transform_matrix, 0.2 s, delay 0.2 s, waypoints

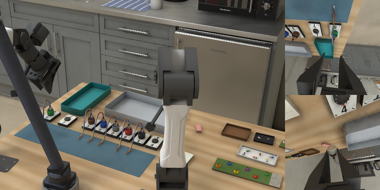R 391 -235 68, 60 -22 -77, 33 94 -1, 24. L 335 242 126, 54 -13 -83, 28 96 3, 42. Camera -740 -487 778, 83 28 -47, 33 -95 1
right matrix: -0.727 0.330 0.602 0.391 0.249 0.944 -0.217 -0.235 -0.640 -0.007 -0.768 0.068; gripper: 0.024
left matrix: -0.795 0.282 0.537 0.335 0.250 0.959 -0.133 0.242 -0.552 0.028 -0.833 0.126; gripper: 0.042

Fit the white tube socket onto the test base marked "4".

right matrix: -0.677 0.377 0.632 0.378 0.259 0.926 -0.274 -0.246 -0.689 -0.022 -0.725 0.035; gripper: 0.014
left matrix: -0.797 0.282 0.535 0.335 0.250 0.959 -0.133 0.242 -0.550 0.028 -0.834 0.125
